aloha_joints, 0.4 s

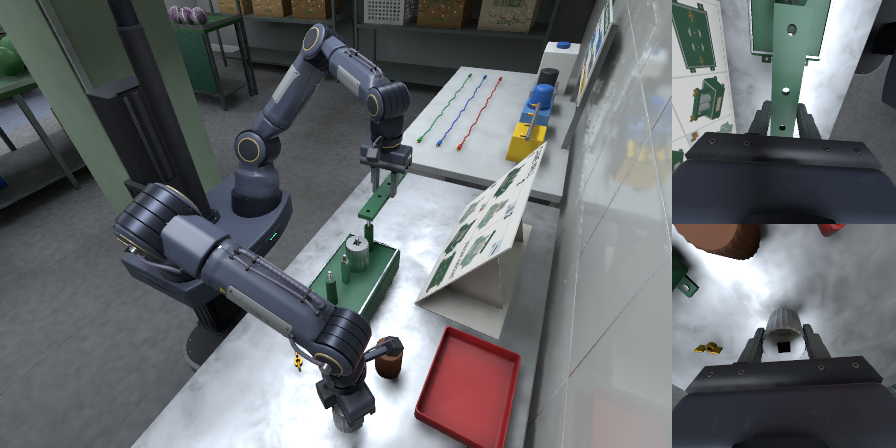R joints 6 52 0 59 -21 68 -55, 617 -290 50, 0 0 -100, 84 -54 0, 53. L joints 12 32 41 83 -39 83 -56, 493 158 197, 0 0 -100, -100 2 0, 36. Torso joints 451. Base. Camera 757 -508 710, -40 64 -66, 87 48 -6
[0.211, 0.562, 0.720, 1.457, -0.679, 1.457, -0.980, 0.33, 0.104, 0.901, -0.005, 1.033, -0.368, 1.190, -0.968, 0.49, 0.451, 0.000, 0.000, 0.000]

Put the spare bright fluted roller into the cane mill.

[0.211, 0.558, 0.721, 1.457, -0.676, 1.459, -0.980, 0.23, 0.071, 0.854, 0.005, 1.020, -0.372, 1.261, -0.993, 0.39, 0.451, 0.000, 0.000, 0.000]
